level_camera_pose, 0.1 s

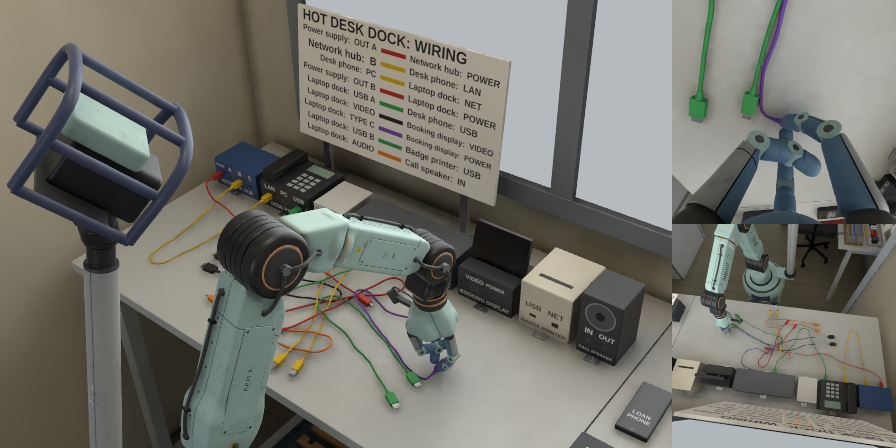R 106 1149 1157, 5 100 2, 96 -5 27, 17, tips 0 28 102, 7 2 144, -11 9 147. Base. Camera 1179, -4 58 81, 100 7 0
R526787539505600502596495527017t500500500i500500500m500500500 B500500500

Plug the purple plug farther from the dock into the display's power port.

R526788539505600502596495527003t500500499i493501497m507497497
